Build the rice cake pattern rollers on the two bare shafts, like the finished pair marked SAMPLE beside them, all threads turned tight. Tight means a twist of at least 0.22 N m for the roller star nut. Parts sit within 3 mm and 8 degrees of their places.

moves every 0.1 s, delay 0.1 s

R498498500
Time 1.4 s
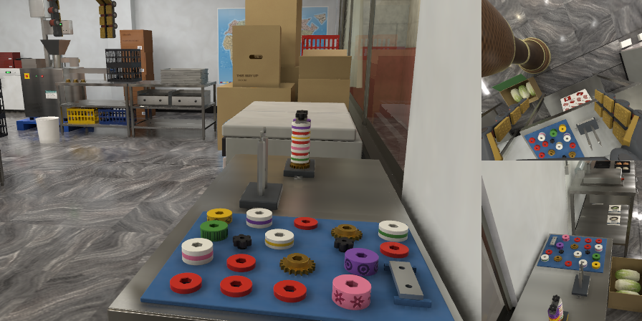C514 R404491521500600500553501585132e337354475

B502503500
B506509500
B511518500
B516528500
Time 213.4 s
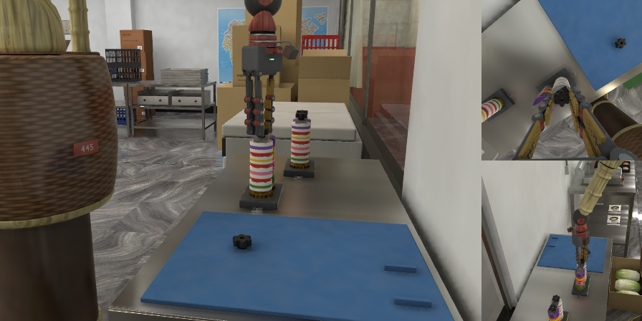C514 R509541499500600500433500426033e453382496

R498498500500522500500
R498498500500543500500
R499498500500550500500
R499498500500551500500
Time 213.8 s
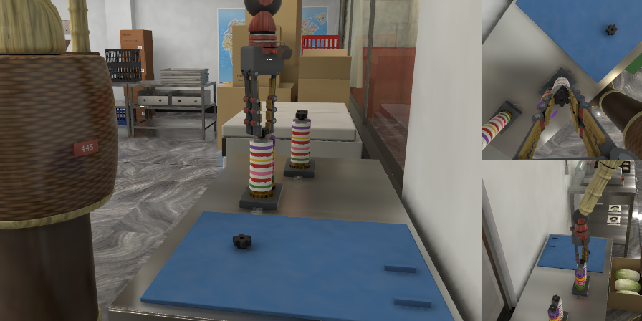C514 R509541499500600500413500451033e453382496

R499498500500551500500
R499498500500551500500
R499498500500551500500
R499498500500552500500
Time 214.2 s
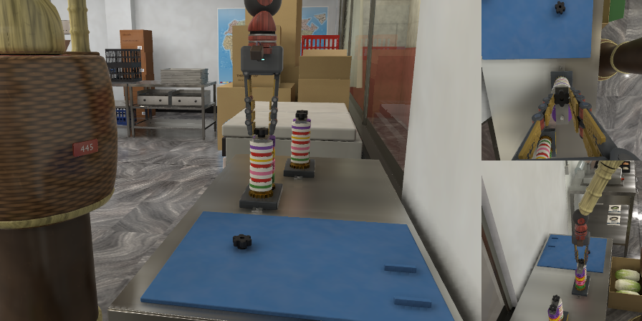C514 R509541499500600500403500525032e453382496

R499498500500552500500
R499498500500551500500
R499498500500551500500
R499498500500551500500
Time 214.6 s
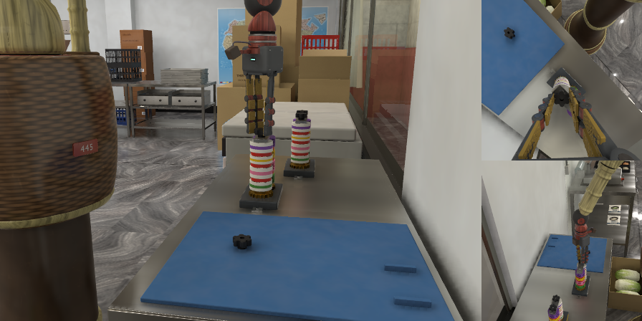C514 R509541499500600500457500590032e453382496

R499498500500551500500
R499498499500551500500
R499498499500551500500
R499498499500552500500
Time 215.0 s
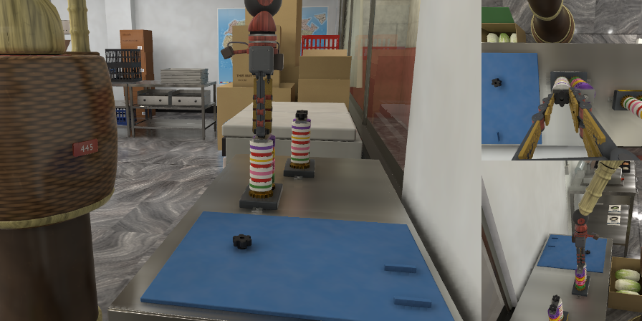C514 R509541500499600500523500597032e453382496

R499498499500552500500
R499498499500551500500
R499498499500551500500
R499498499500551500500
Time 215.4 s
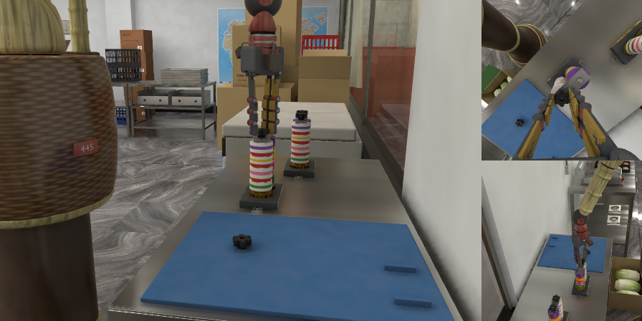C514 R509541500499600500584501554032e453382496

R499498499500551500500
R499498499500551500500
R499498499500551500500
R499498499500551500500
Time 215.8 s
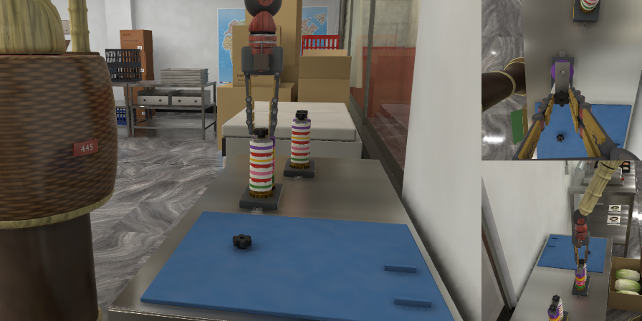C514 R509541500500600500595500470032e453382496

R499498499500551500500
R498498499500550500500
R498498499500542500500
R498498499500531500500
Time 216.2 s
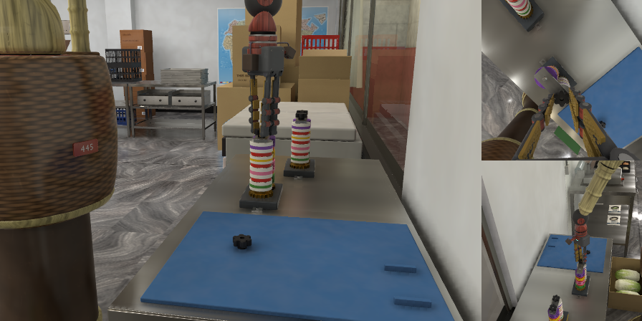C514 R509541500500600500556500417032e453382496

R498498499500517500500
hold
hold
R498498499500500500510
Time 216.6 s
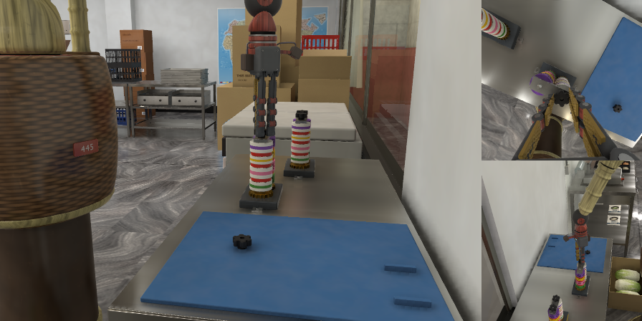C514 R509541500500600500530500405032e453382496

R498498499500500500508
hold
hold
hold
R499498500
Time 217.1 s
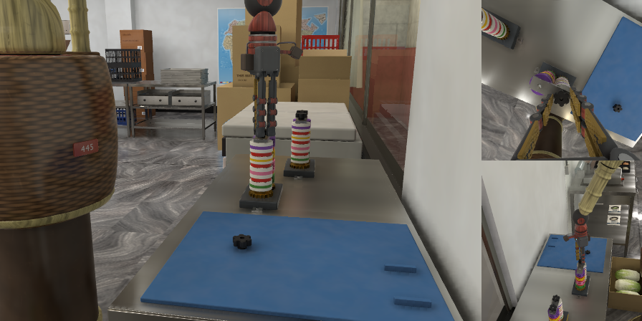C514 R509541499500600500530500405041e453382496

R499498501500496500500
R498498501500478500500
R498498500500458499500
R498498499500449499500
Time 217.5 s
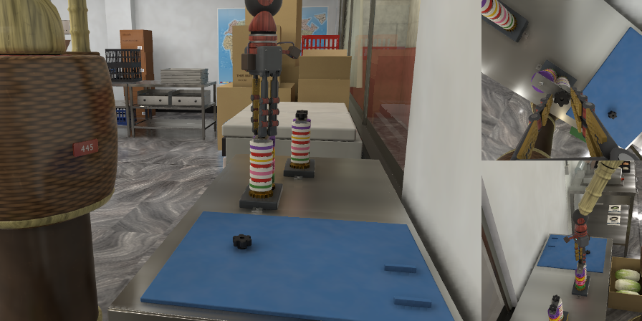C514 R509541500500600500559500419041e453382496

R498498499500447500500
R498499499500447500500
R499499500500447500500
R499498500500448500500
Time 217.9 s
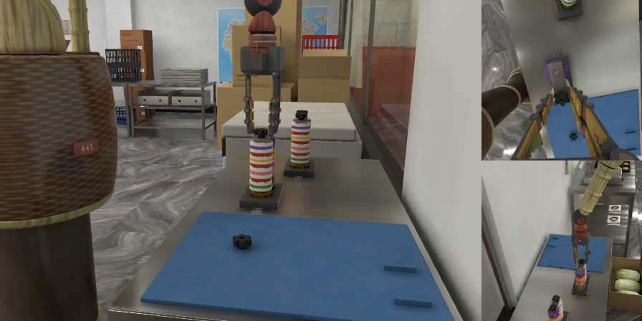C514 R509541499500600500597500476041e453382496

R499498500500448500500
R498498499500447499500
R498498499500447499500
R498498499500448500500
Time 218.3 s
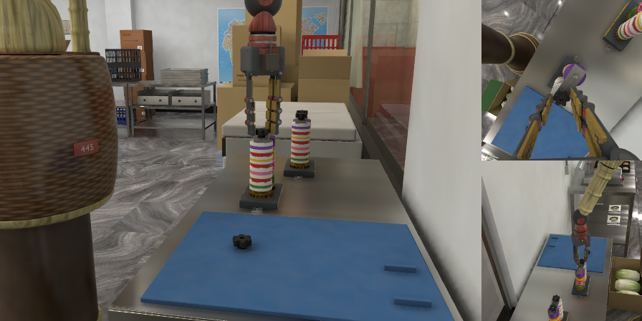C514 R509541499500600500585500553041e453382496

R498498500500448500500
R499499500500447500500
R499498500500447500500
R498498500500447500500
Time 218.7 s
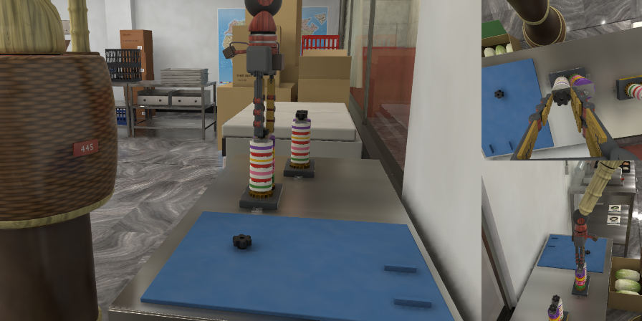C514 R509541499499600500522500598041e453382496

R498498500500447499500
R498499499500448499500
R499498499500448499500
R499498500499447500500
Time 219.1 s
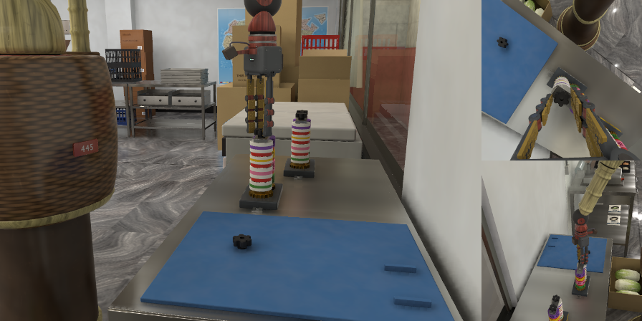C514 R509541499500600500438500578041e453382496

R499498500499449500460
R499498500500458500500
R498498499500469500500
R498498499500483499500
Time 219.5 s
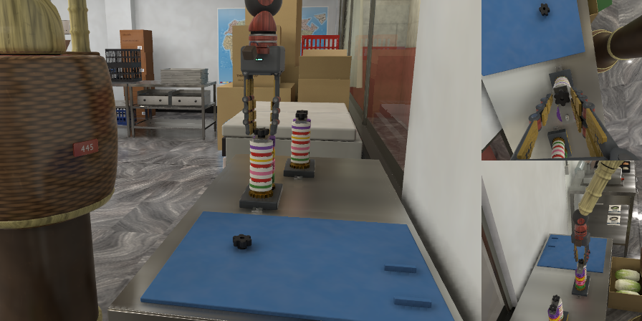C514 R509541500500600500405500531041e453382496

hold
hold
hold
hold
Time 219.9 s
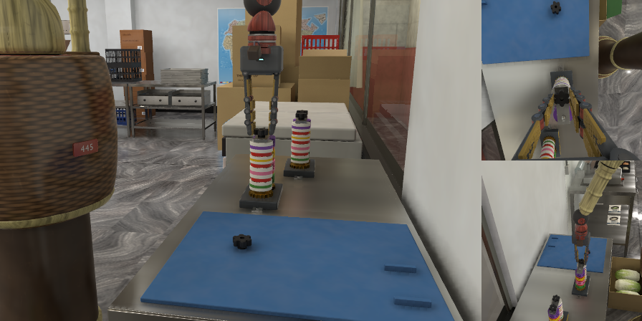C514 R509541499500600500402500521033e452382496

hold
hold
R499499500500521500500
R499499500500542500500
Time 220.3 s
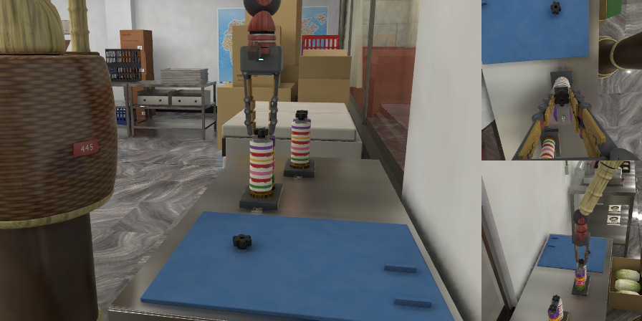C514 R509541499500600500403500525033e452382496

R499499500500549500500
R499499500501549500500
R499499500501549500500
R499499500501550500500
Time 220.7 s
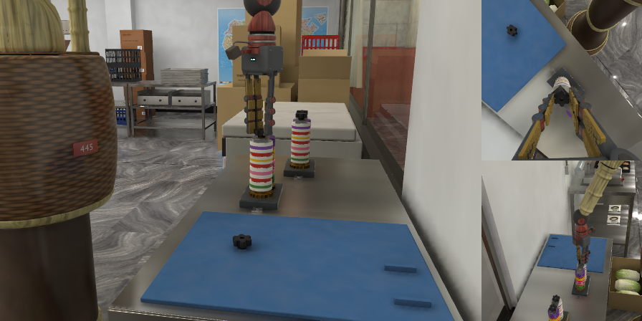C514 R509541499500600499444501583032e453382496

R499499500501550500500
R499499500501550500500
R499499499501550500500
R499499499501549500500
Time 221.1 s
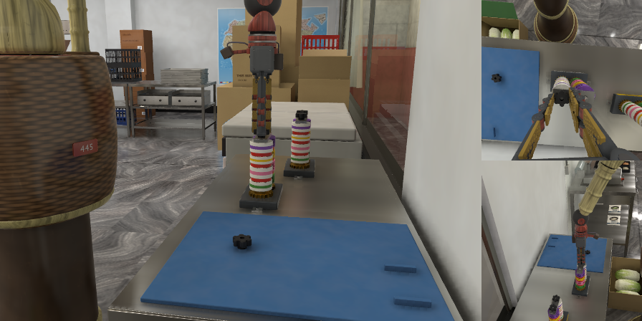C514 R509541500500600499516501599032e453382497

R499499499501549500500
R499499499501550500500
R499499499501550499500
R499499499501550499500
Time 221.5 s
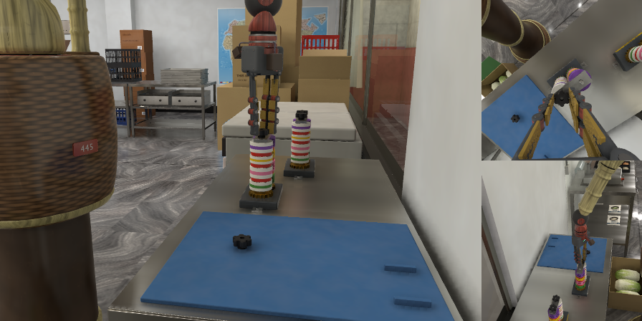C514 R509541500499600500578501562032e453382496

R499499499501550499500
R499499499500550499500
R499499499500550499500
R499499499500549499500
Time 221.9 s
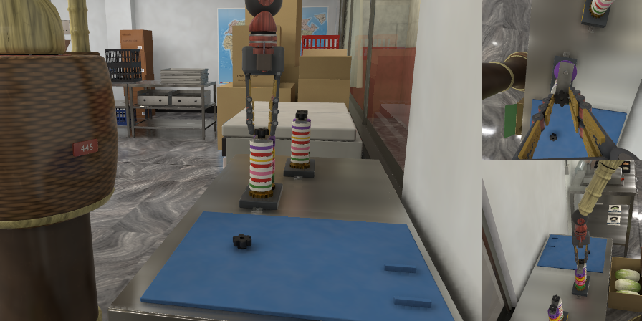C514 R509541500499600500600501493032e453382496

R499499499500544499500
R499499499500539499500
R498499499500531499500
R498499499500524499500
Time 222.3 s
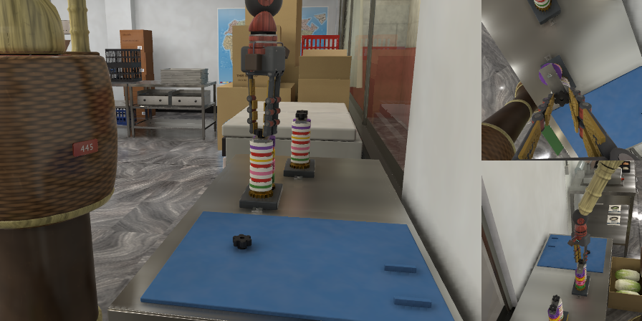C514 R509541500499600500576501436032e453382496

R498499499500517499500
R498499499500512499500
hold
hold
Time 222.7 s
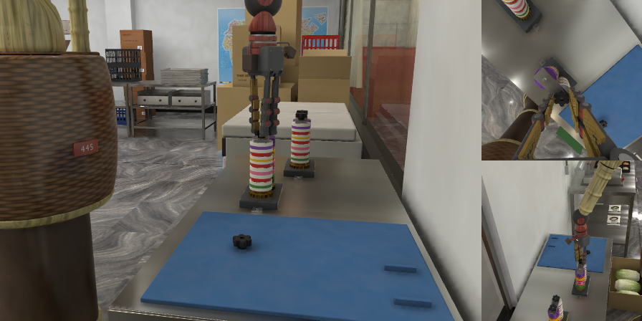C514 R509541500500600500561500421032e453382496

hold
R498499499500502500510
R498499499500501500509
hold
hold
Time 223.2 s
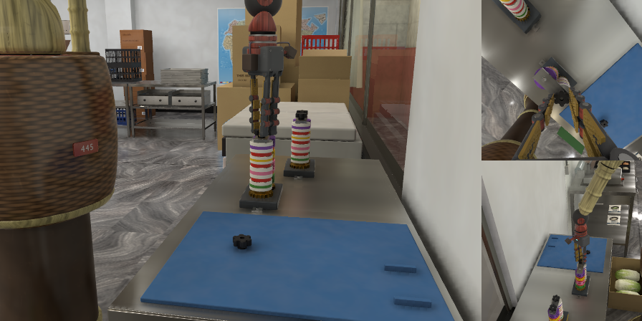C514 R509541500500600500560501420032e453382496

hold
R499498500
R499494501
R499486500
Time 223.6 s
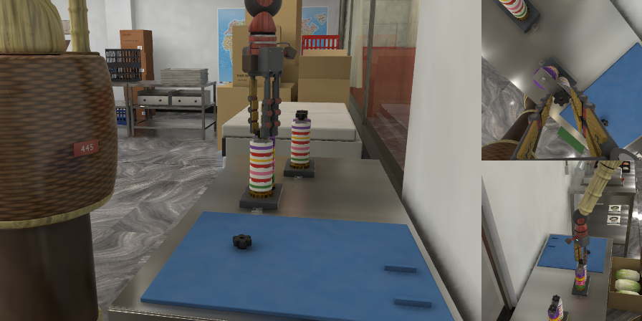C514 R509541499500600500560501420042e453382496

R498481496500498500500
R496481490500493500500
R496486484500488500500
R495494480500484500500
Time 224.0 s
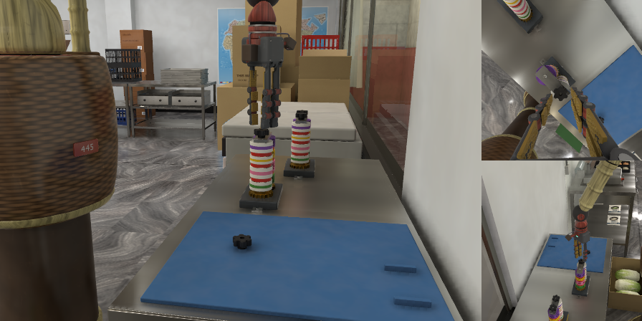C514 R509534497500600500565500424042e449377494

R495500478500482500505
R495503478500482500500
R495504479499482500500
R495505479499482499500
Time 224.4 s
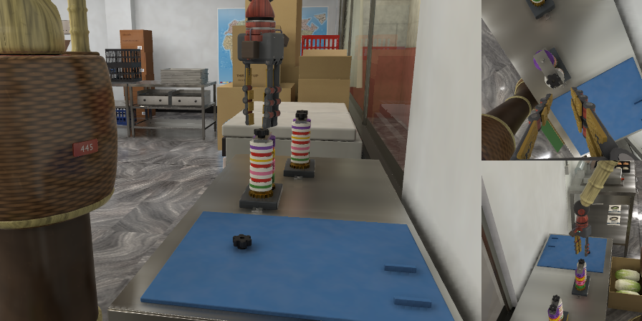C514 R507535489500600501581501442042e448377490

R495506480500481499500
R494507480500481500500
R495508479499482500500
R495508480499482500500
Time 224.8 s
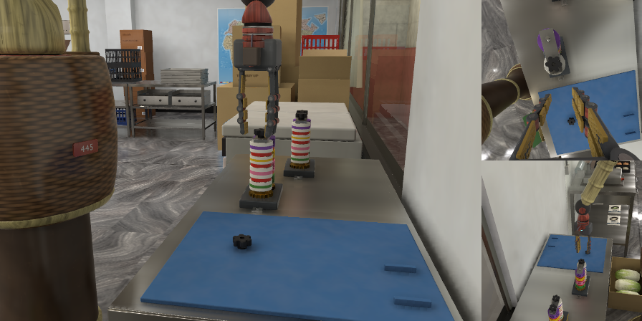C514 R505538480500600501594500467047e449379485

R495509481500482500500
R495509481500482500500
R495509480499481500500
R495510481499481499500
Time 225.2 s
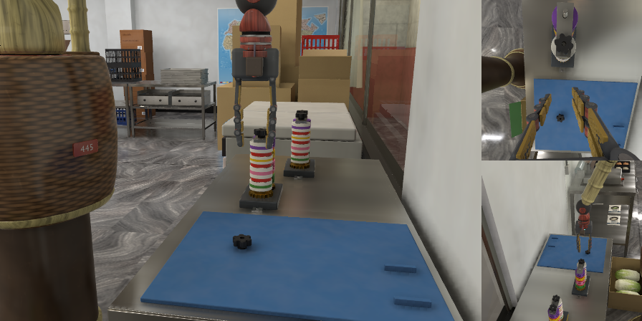C514 R504543471499600501600501494047e451382480

R495510481500482499500
R495509481500482500500
R495509481499482500500
R495510481499482500500
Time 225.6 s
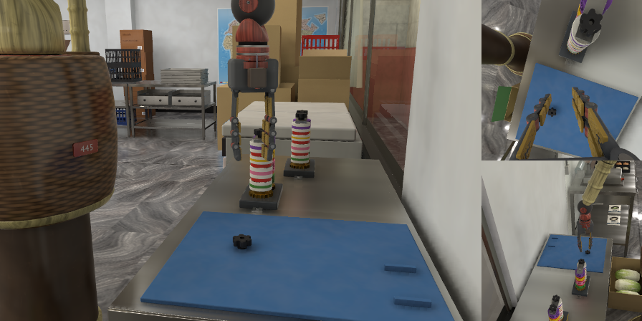C514 R502547463500600501598500522047e453385475

R495510481500481500500
R496509481500481500500
R495510481500482499500
R495510481499482499500
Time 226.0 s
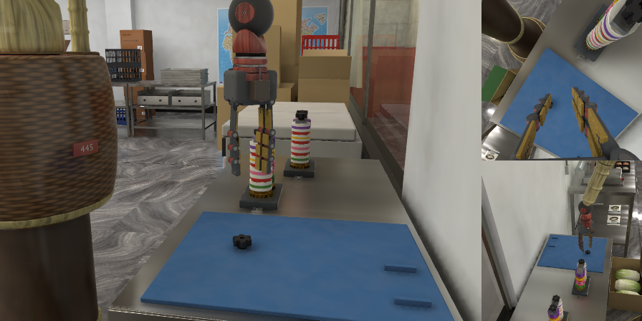C514 R501553455499600500587500549047e455389469

R495509481499482500500
R495509481500482500500
R496510481500482500500
R496511481499481500500
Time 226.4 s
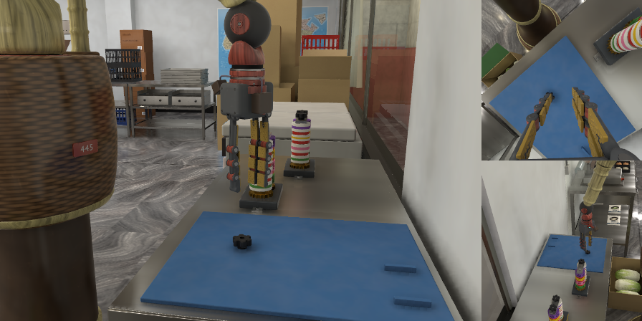C514 R499558446500600501568500573047e456395462

R495512483499481500500
R496512483500482499500
R495515484500486499500
R495520485499492500500
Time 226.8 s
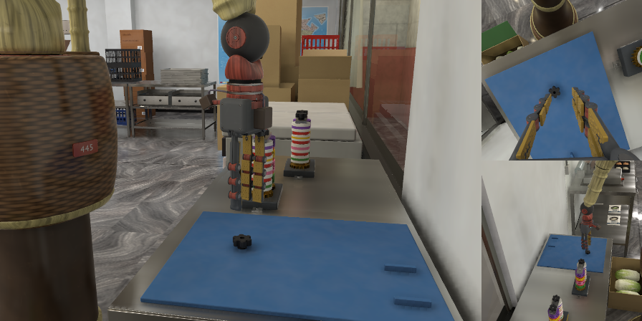C514 R498564438500600500546500589047e457400456

R496520488
R498515494
R499507498
hold
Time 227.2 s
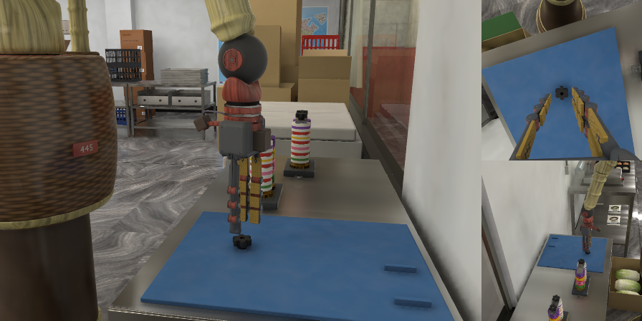C514 R497572434499600500542501591047e460406453

R498498500500500499500
hold
hold
hold
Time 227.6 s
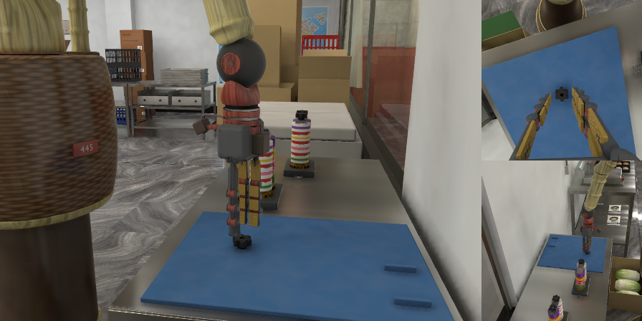C514 R496573434500600500542500591047e459406453

hold
R499501500
R499505500
R499510499
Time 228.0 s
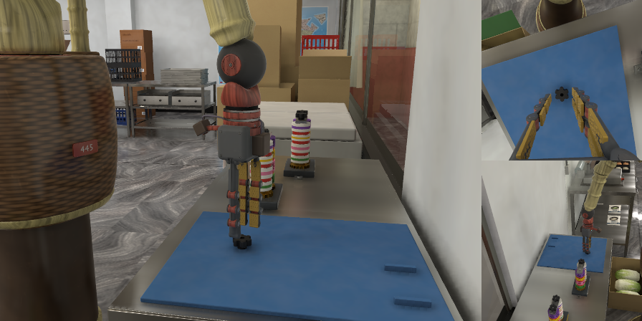C514 R497574434500600500542500591047e460407453

R499513499
R499510499
R499504500
R499500500
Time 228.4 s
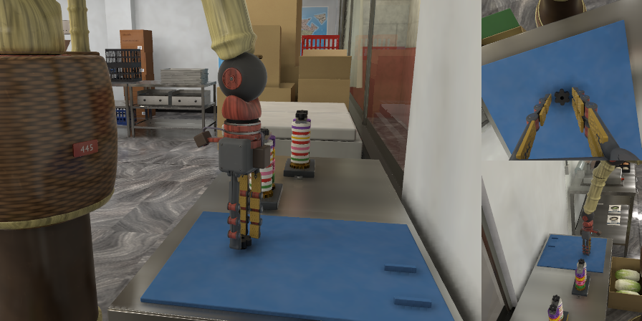C514 R497579434500600500542500591047e462411452

R498499500
R498499500500500500460
R499499500500500500460
R499498499500500500460
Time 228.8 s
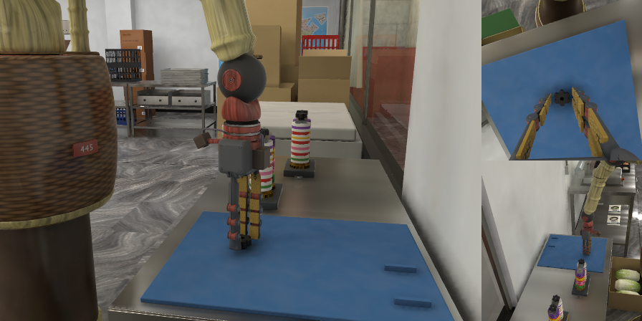C514 R497579434500600500542500591047e462412452

hold
hold
R499498500500500500460
R499498500500500499464
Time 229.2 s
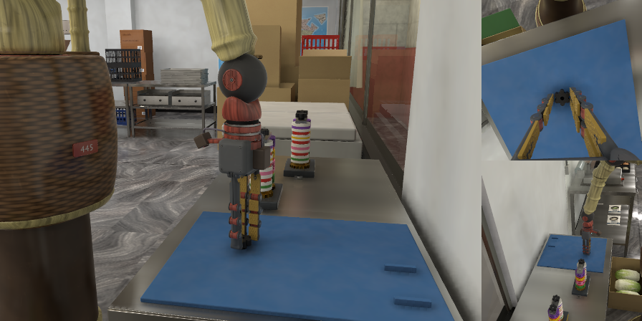C514 R497579434499600500542500591033e462412452

hold
R498499500
hold
R499497500
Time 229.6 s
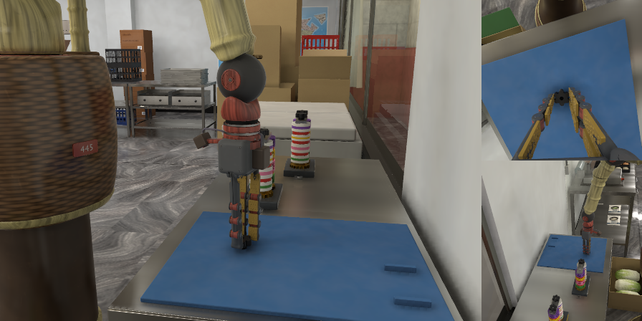C514 R497579434500600500542500591032e461412452

R499491500
R499483501500499500500
R499476505500496500500
R499472510500493500500
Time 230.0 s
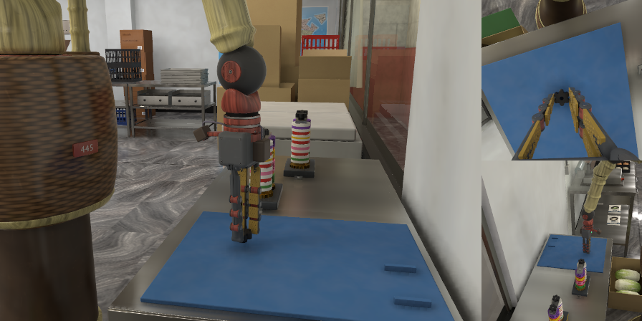C514 R497574434500600500540500591032e460409452

R500474514500488501500
R501479516501484501500
R501483517501482500500
R502483518500482500500
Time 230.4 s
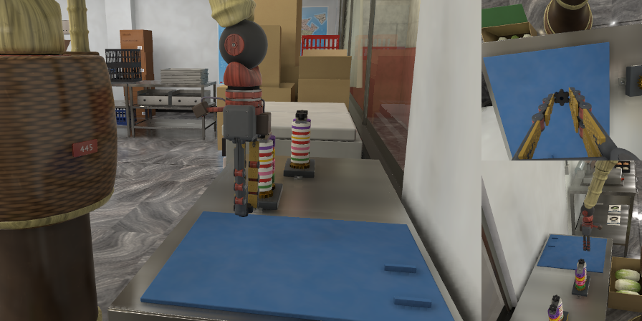C514 R498565441500600500522500598032e458400458

R501483519500482500500
R501483519500481500500
R501483519501481500500
R501483518501482500500
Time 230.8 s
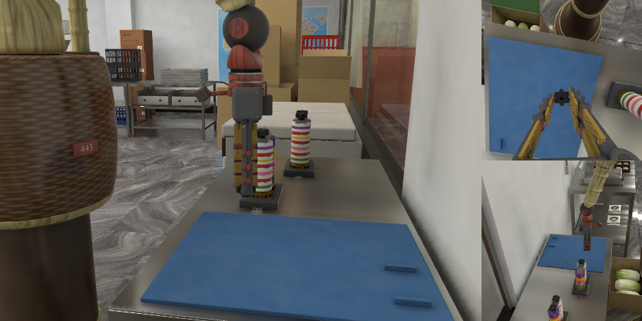C514 R499557450500600500490500599032e456393466

R501483518500482500500
R501484519500482500500
R502483519500482500500
R501483518501482500500
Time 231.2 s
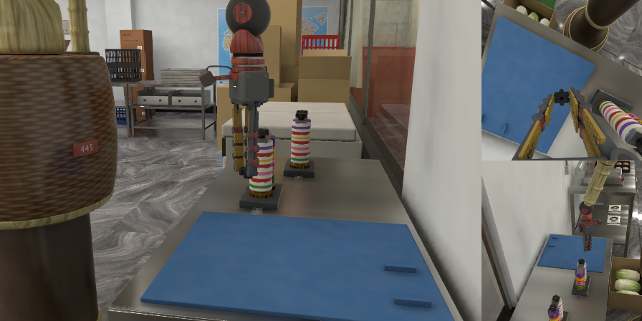C514 R500551457500600499466501594032e454388470

R501483518501482500500
R501483519500481500500
R501483519500481500500
R501483519500482500500
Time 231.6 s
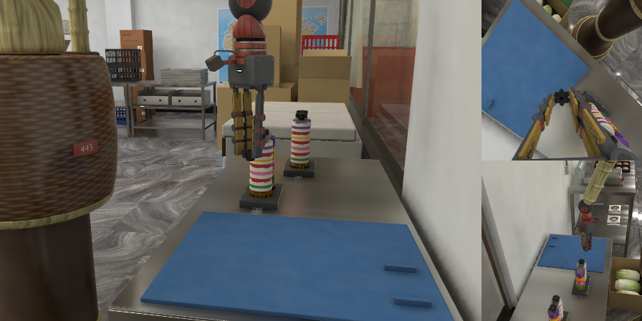C514 R502544466500600499441501581032e451383476

R501483518500482500500
R501483519501482500500
R501485520501482500500
R502486520500482500500
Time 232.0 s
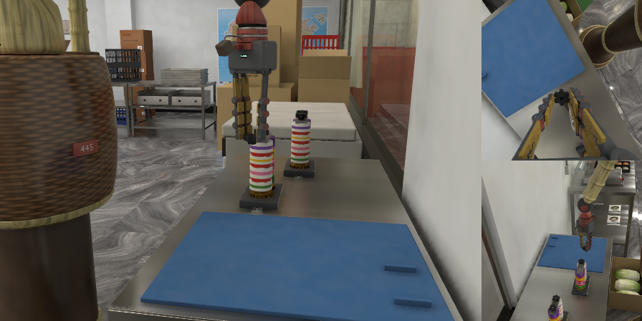C514 R503537475500600500419500559032e448378483

R502488521500482500500
R501489522501482500500
R501491523501481500500
R502492523500481500500
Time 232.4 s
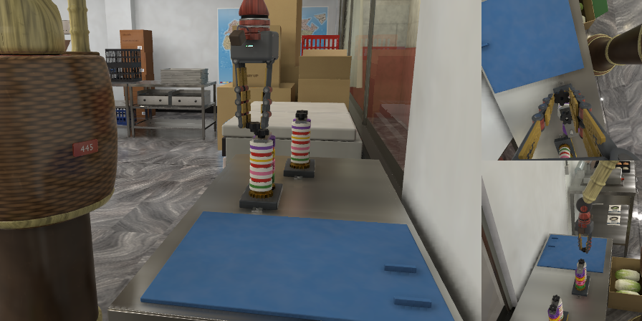C514 R504533484500600500407500538032e446376487

R502494524500482500500
R502496524500482500500
R502498524501482500500
R502499524501482500500
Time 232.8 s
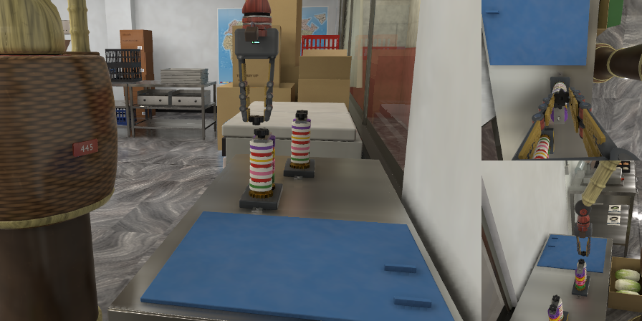C514 R506532494500600499401500510032e446375493

R501499523501482500500
R501499523500482500500
R502500524500482499500
R502500524501481499500
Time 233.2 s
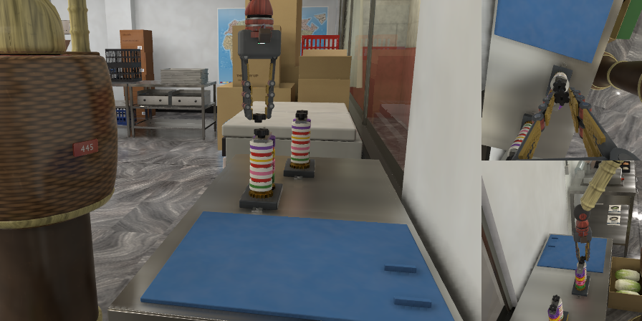C514 R508532505500600499402500483032e447376498

R501500524501481500500
R501499523500483500500
R501499518500486500500
R501499512501490500500
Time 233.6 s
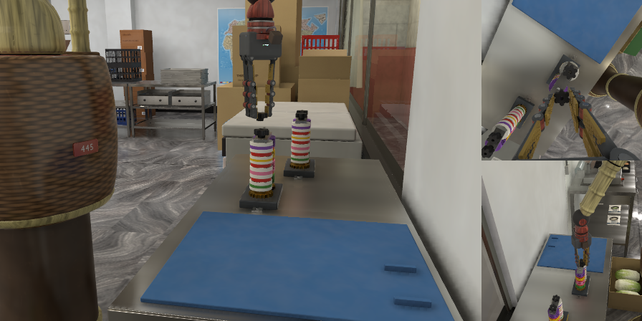C514 R509533515500600499410500457032e448377504

R499499506501495500500
R498498501
hold
hold
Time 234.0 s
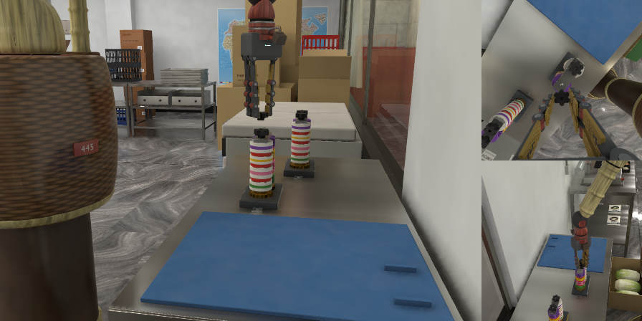C514 R509533517500600500413500451032e449378505

hold
hold
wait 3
R501501494
R504503490
